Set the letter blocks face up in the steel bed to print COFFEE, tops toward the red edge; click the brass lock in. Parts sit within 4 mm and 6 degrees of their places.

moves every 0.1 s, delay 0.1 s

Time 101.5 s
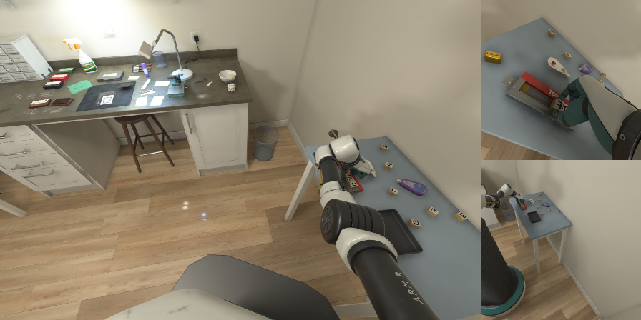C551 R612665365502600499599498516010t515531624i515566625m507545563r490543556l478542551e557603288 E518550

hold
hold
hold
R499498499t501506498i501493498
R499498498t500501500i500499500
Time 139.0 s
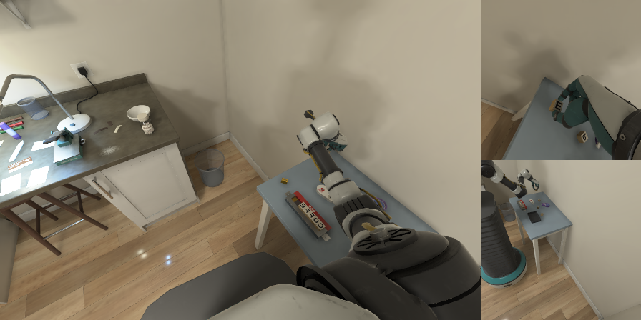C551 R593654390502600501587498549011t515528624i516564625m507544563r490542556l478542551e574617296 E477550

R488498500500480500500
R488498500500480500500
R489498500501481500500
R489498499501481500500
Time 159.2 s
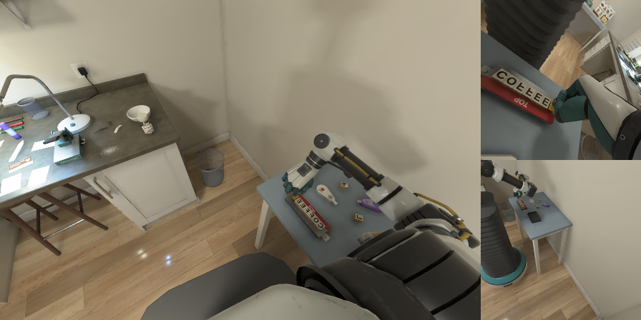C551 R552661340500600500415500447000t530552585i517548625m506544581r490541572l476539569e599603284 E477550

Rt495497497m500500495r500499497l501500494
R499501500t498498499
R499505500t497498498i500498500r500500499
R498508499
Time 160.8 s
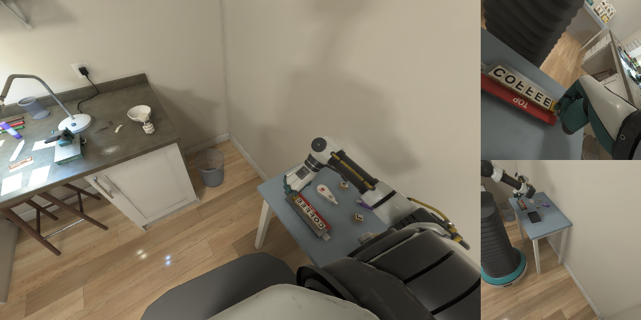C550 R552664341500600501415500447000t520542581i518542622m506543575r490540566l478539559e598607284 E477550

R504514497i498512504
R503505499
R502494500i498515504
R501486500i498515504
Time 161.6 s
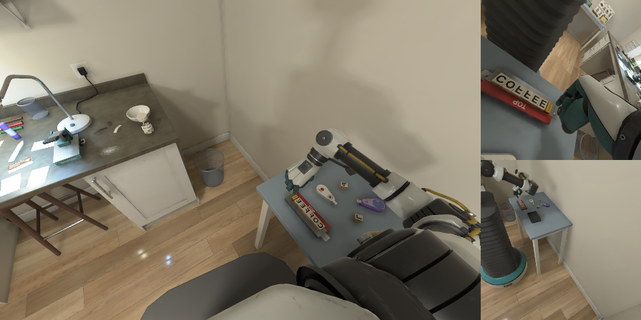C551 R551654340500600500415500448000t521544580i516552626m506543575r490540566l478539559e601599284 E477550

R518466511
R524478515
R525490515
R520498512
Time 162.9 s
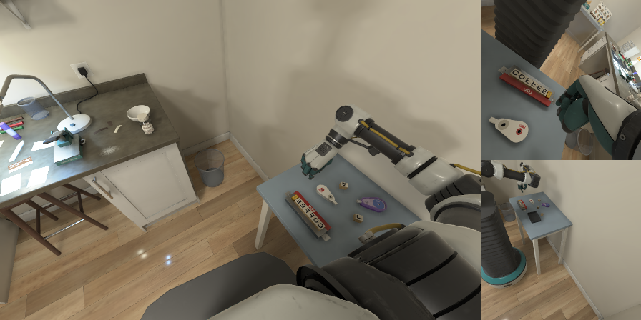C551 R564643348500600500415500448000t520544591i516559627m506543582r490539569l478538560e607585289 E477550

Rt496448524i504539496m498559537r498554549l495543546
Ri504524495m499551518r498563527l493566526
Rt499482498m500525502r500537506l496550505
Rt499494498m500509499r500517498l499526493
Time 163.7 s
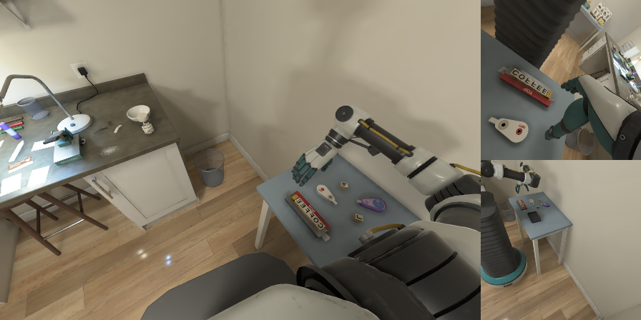C551 R564643348500600500415500448096t515488623i521603625m504606625r488606622l472604602e607585289 E477550

hold
hold
hold
hold
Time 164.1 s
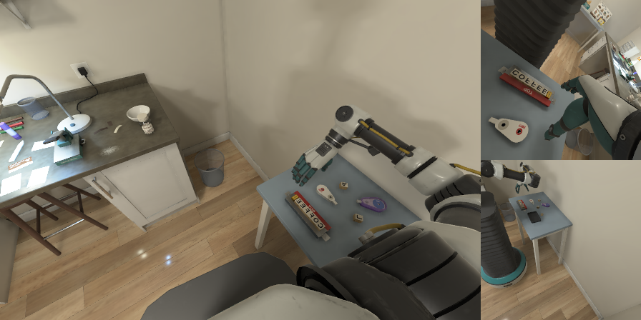C551 R564643348500600500415500448096t515488623i521603625m504606625r488607622l472604602e607585289 E477550

hold
hold
hold
hold
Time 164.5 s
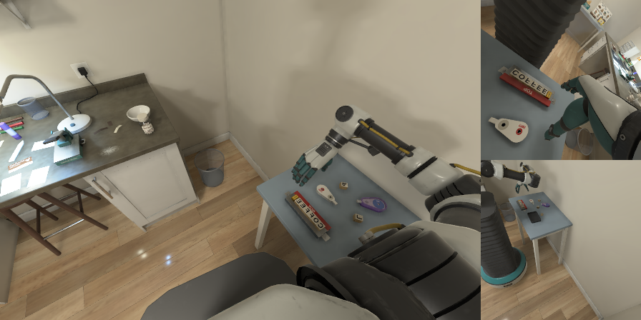C551 R564643348500600500415500448096t515488623i521603625m504606625r488607622l472604602e607585289 E477550

done
